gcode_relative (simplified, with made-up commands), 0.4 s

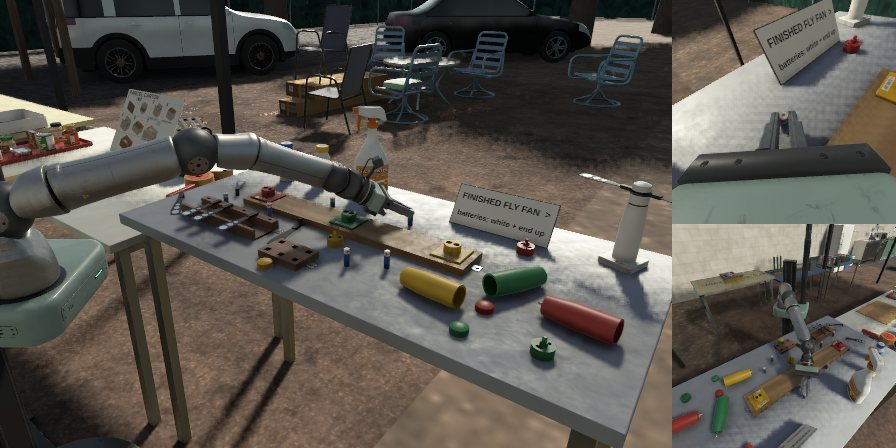R 880 320 40, 88 10 -47, 12 -99 0, 12. Base. Camera 683 -922 566, 1 91 -41, 100 -1 0

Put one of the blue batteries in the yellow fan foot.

G91 G1 X19.7 Y-51.0 Z30.2 A-0.1 B0.0 C-1.7 S9.0
